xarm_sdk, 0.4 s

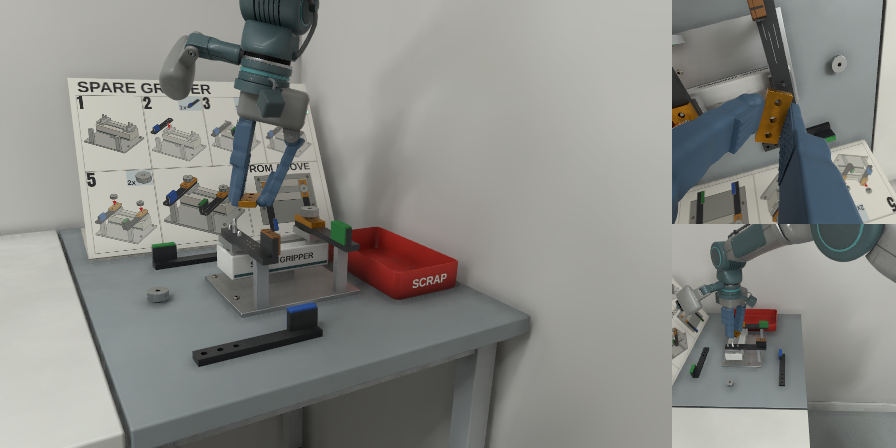R 663 -353 126, 8 18 -98, 37 91 19, 20. Base. Camera -23 -195 280, 89 -38 -26, -39 -92 3
arm.set_servo_cartesian([662.6, -353.3, 125.6, 168.9, 0.2, 157.7])
arm.set_gripper_position(192)
base.move(0.0, 0.0, 0.0)

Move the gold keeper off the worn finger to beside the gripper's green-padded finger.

arm.set_servo_cartesian([671.3, -380.4, 116.9, 168.6, 0.0, 118.6])
arm.set_gripper_position(118)
base.move(0.1, 0.0, 0.0)
